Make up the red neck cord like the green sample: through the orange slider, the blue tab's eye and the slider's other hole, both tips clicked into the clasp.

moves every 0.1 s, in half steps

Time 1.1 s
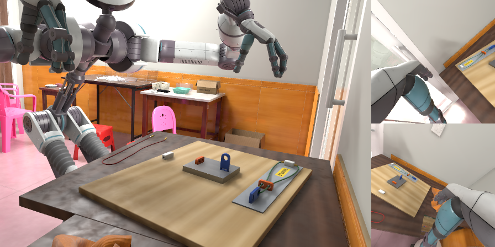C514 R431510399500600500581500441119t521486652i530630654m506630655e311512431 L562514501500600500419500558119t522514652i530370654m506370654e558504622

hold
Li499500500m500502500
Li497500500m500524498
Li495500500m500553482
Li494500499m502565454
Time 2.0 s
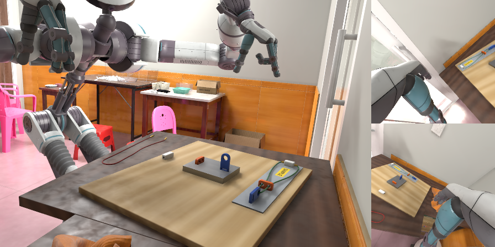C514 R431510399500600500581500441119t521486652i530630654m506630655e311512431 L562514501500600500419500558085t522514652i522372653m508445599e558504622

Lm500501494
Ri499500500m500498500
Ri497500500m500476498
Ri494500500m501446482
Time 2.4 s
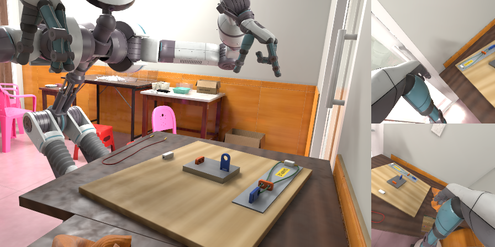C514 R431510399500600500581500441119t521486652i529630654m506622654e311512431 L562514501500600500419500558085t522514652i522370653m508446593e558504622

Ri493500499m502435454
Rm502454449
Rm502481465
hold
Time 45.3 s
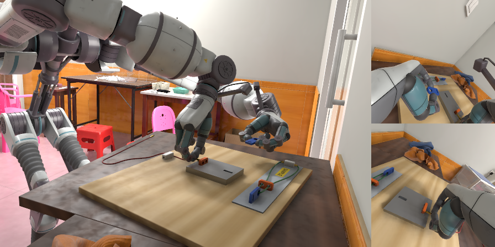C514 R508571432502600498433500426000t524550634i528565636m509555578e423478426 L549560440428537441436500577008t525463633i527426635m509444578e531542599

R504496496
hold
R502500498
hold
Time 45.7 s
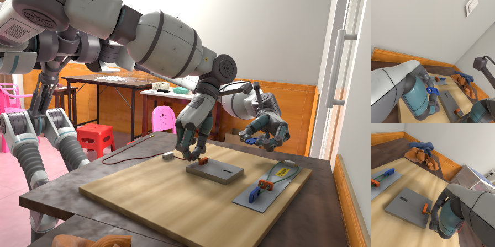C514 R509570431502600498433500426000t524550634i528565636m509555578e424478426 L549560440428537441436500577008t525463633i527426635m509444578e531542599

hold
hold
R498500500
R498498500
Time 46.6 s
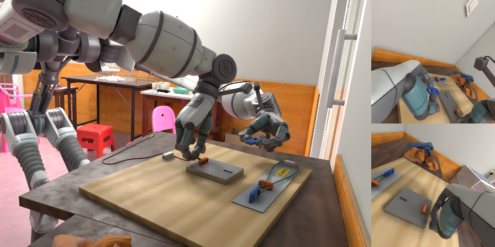C514 R508570431502600498433500426000t524550634i528565636m509555578e423478426 L549560440428537441436500577008t525463633i527426635m509444578e531542599

Rt501499498i500502498m500499506
Rt500491499i499509499m500498510
Rt500489500i498512500m500500508
Ri499509501m500500505
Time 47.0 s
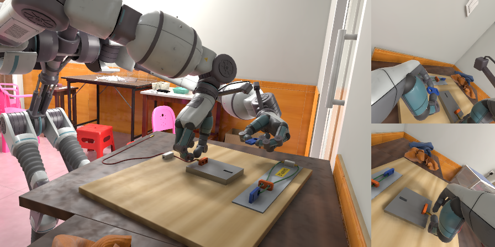C514 R508570431502600498433500426002t524542633i527575635m509554588e423478426 L549560440428537441436500577008t525463633i527426635m509444578e531542599

Rm500501506
Ri500501500
hold
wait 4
R502500500
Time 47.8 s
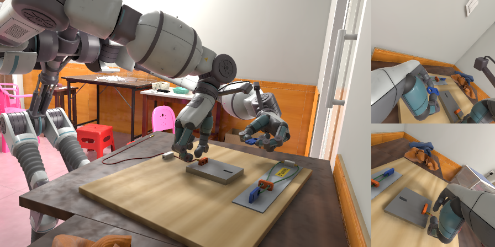C514 R508570431502600498433500426006t524539633i526577636m509555593e423478426 L549560440428537441436500577008t525463633i527426635m509444578e531542599

R504500496502502502500
R508500495
R509500493502502502500e511500509
R508500495
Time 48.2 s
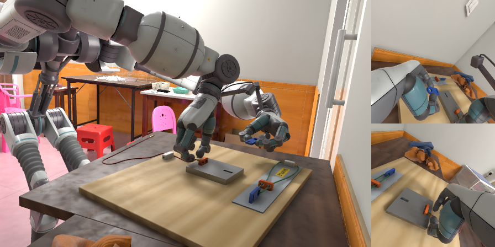C514 R510570431501600499432500426006t524539633i526577636m509555593e425478426 L549560440428537441436500577008t525463633i527426635m509444578e531542599

R508500495502502502500
R506502496
hold
hold
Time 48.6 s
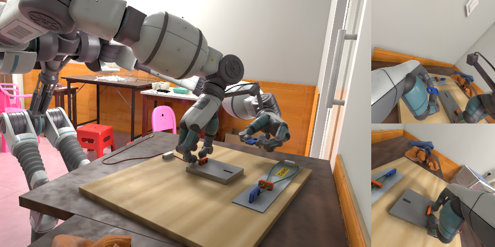C514 R511570430500600500432500427006t524539633i526577636m509555593e426479427 L549560440428537441436500577008t525463633i527426635m509444578e531541599

hold
R500498500
hold
hold
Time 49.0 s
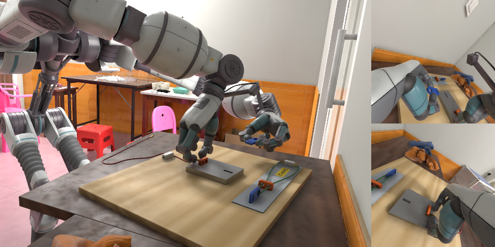C514 R511570430500600500432500427006t524539633i526577636m509555593e426479427 L549560440428537441436500577008t525463633i527426635m509444578e531541599

hold
Rt500504500i500496500
Rt500506500i500495500 Lt500494497
Ri501495500
Ri501495500
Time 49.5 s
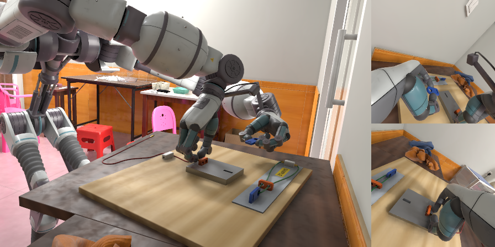C514 R511570430500600500432500427000t524544633i527572636m509555593e426479427 L549560440428537441436500577007t524462633i527426635m509444578e531541599

Rt501502500i501495500
Rt500503500i500495500
Rt500504500i500495500
Rt500504500
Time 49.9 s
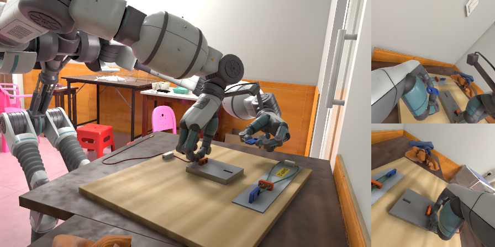C514 R511570430500600500432500427000t524547634i527566636m509555593e426479427 L549560440428537441436500577007t524462633i527426635m509444578e531541599

Rt500501500i500499500
R500502500t501501498i501498498m500500499
Rt501503497i501496497m500499496
Rt501503498
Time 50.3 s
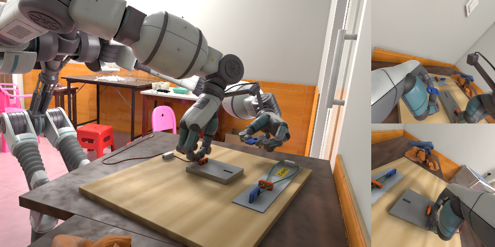C514 R511570430500600500432500427000t524548633i528566635m509554591e426479427 L549560440428537441436500577007t524462633i527426635m509444578e531541599

Rm500500496
Rt500503499m500500496
Rm500500496
Rm500500497
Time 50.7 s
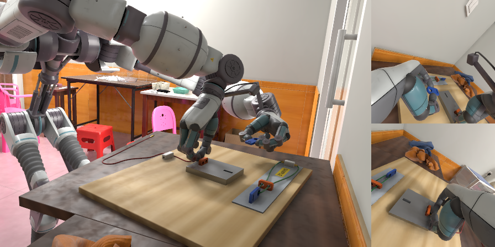C514 R511570430500600500432500427000t524548633i528565635m509554586e426479427 L549560440428537441436500577007t524462633i527426635m509444578e531541599

R500500500
hold
R500498502
Ri500497499m500500499
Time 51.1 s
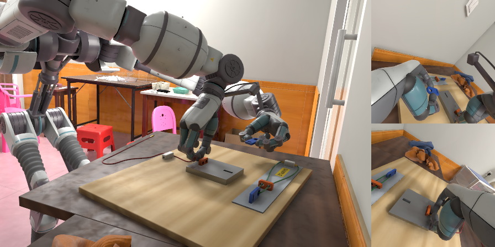C514 R511570430500600500432500427000t524548632i528565635m509554585e426479427 L549560440428537441436500577007t524462633i527426635m509444578e531541599

Rt501503499m500501498
Rt501504498i501496498m500501497
Rt501505498i501496498m500500497
Rm500500497
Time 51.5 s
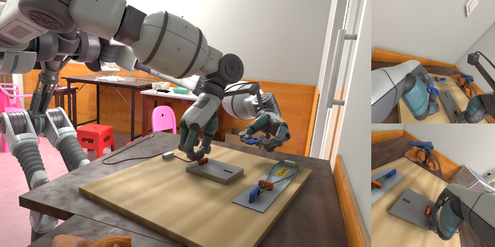C514 R511570430500600500432500427000t524549632i528564635m509555581e426479427 L549560440428537441436500577007t524462633i527426635m509444578e531541599

Rm500500497
hold
Rt500501499i500500499m500500502
Rt500495500i499507500m500499508
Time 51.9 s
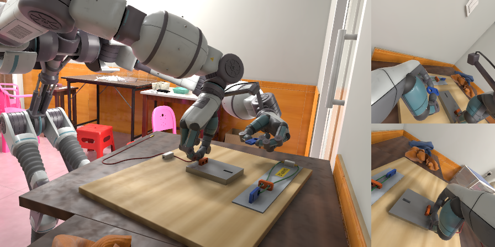C514 R511570430500600500432500427000t524549632i528565635m509555581e426479427 L549560440428537441436500577007t524462633i527426635m509444578e531541599

Rt500491501i499512501m500498510
Ri499510501m499500508
Rm499501506
Ri499501500
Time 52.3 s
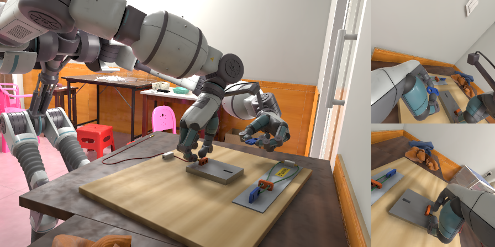C514 R511570430500600500432500427004t524540633i527576636m508554591e426479427 L549560440428537441436500577007t524462633i527426635m509444578e531541599

hold
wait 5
R500504498
R500506498
R502508498
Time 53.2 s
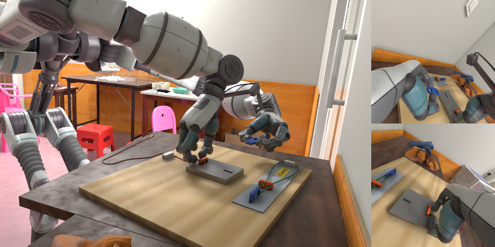C514 R511570430500600500432500427005t524540633i526576636m508555592e426479427 L549560440428537441436500577007t524462633i527426635m509444578e531541599

R502506500
hold
hold
R500502500t500502500i500499500
R500500500t500506500i501495500
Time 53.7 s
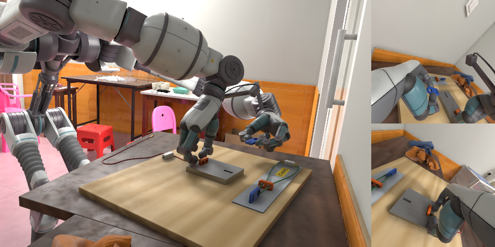C514 R511571430500600500432500427003t524541633i527575635m508555592e426479428 L549560440428537441436500577007t524462633i527426635m509444578e531541599

hold
Rt500504500i500499500
Rt500503500i499502500
Rt500503500
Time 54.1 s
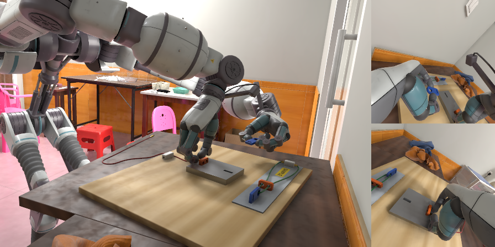C514 R511571430500600500432500427000t524546634i527573635m508555592e426479428 L549560440428537441436500577007t524462633i527426635m509444578e531541599

Rt500504500
Rt500504500
Rt500500499i500499500
Rt500501498i500496499m500499498
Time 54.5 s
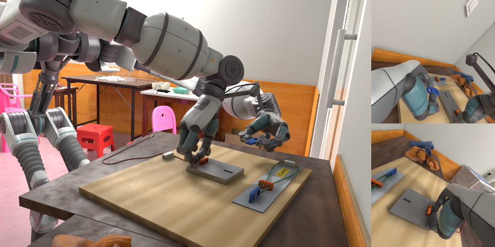C514 R511571430500600500432500427000t524550633i527574635m508555593e426479428 L549560440428537441436500577007t524462633i527426635m509444578e531541599

R500498500t501503498i501494498m500499496
R498496500t501504498
Rm501500496
Rt500504499i500497499m501500496
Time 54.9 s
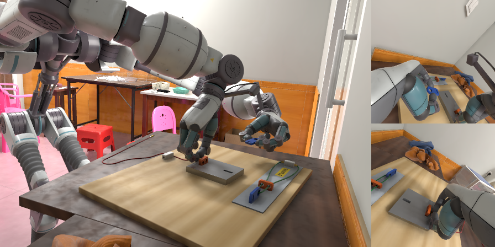C514 R511570430500600500432500427000t525551632i527570634m508554588e426479427 L549560440428537441436500577007t524462633i527426635m509444578e531541599

Rm500500496
Rm500500496
Ri501496498m500500496
Rt501504498m500500496
